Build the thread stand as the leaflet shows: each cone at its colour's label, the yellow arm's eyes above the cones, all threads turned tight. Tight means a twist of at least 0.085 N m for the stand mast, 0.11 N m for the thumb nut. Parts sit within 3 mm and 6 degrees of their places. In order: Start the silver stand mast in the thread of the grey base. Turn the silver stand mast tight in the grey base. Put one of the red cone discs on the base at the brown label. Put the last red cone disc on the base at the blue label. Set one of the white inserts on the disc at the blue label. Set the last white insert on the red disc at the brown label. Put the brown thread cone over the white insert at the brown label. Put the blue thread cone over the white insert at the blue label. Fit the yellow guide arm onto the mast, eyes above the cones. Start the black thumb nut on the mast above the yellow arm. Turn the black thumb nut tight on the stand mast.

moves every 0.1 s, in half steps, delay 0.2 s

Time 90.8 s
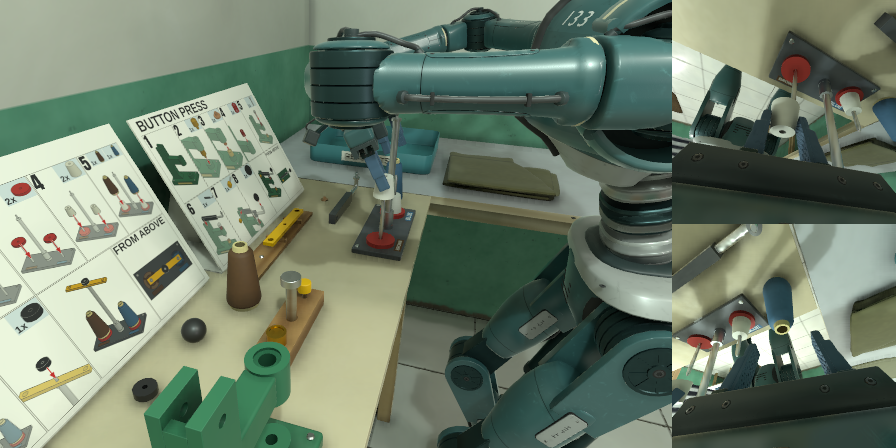C527 R537578502538589476554500584070e587513534 L524576440546589498504500600034e503520367

hold
hold
L500510500
L500520502
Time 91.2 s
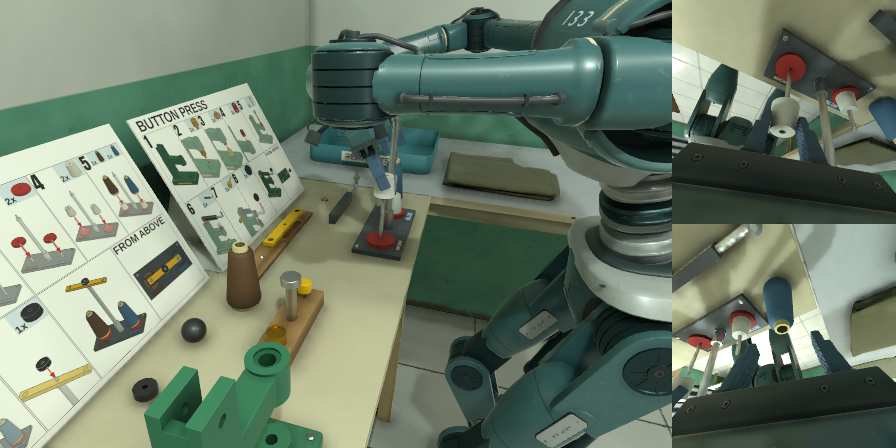C527 R537578502538589476554500584070e587513534 L524577441546589498504500600034e503520367

L500524502500500502500
L500524500
L502534500
L500544500
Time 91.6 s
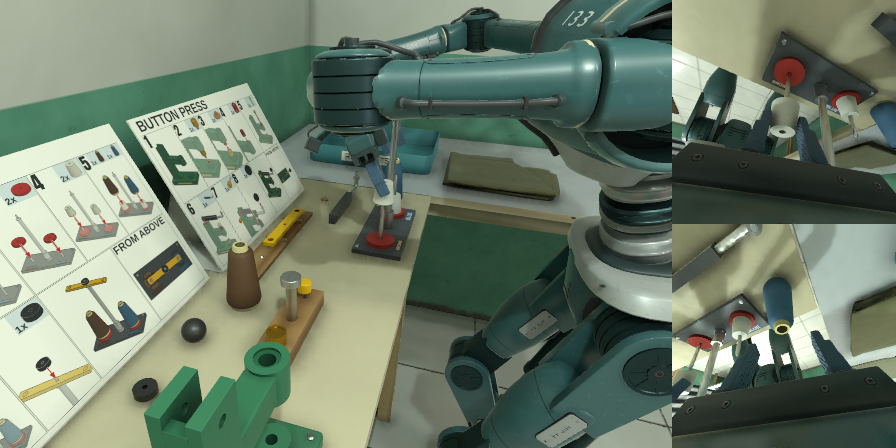C527 R537578502538589476554500584070e587513534 L524581441545589498504500600034e503522367

L500552500
L500556500
L500554500
L500548500
